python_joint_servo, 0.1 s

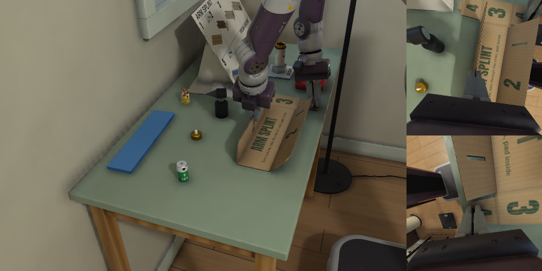R joints 3 60 -5 122 31 19 60, 353 -168 18, -21 18 -96, 97 -4 -22, 8. L joints -11 49 15 91 52 28 51, 489 22 68, 5 -39 -92, -100 5 -7, 2. Torso joints 713. Base. Camera 282 863 620, 32 -75 -58, -93 -35 -6
right.servo_j([0.058, 1.042, -0.093, 2.124, 0.543, 0.339, 1.040])
right.gripper.move(0.008)
left.servo_j([-0.190, 0.848, 0.254, 1.587, 0.900, 0.493, 0.884])
left.gripper.move(0.002)
torso.move(0.713)
base.move(0.000, 0.000, 0.000)

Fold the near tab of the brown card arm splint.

right.servo_j([0.060, 0.983, 0.000, 2.148, 0.946, 0.229, 0.621])
right.gripper.move(0.009)
left.servo_j([-0.195, 0.877, 0.250, 1.571, 0.876, 0.500, 0.896])
left.gripper.move(0.000)
torso.move(0.711)
